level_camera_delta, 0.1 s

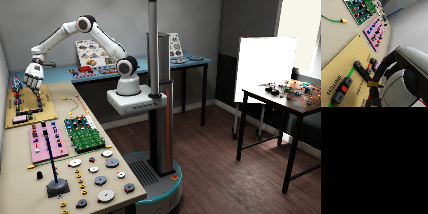R -832 558 1582, -35 90 -26, 47 -7 -88, 0, tips 24 52 154, 28 82 157, 9 64 88, -15 61 79, -32 60 72. Base. Camera 1516, -1 39 92, 100 2 0

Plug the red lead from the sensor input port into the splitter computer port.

R485493464490501516501t502517492i502483491m500500500r500500500l501500500 B500500500
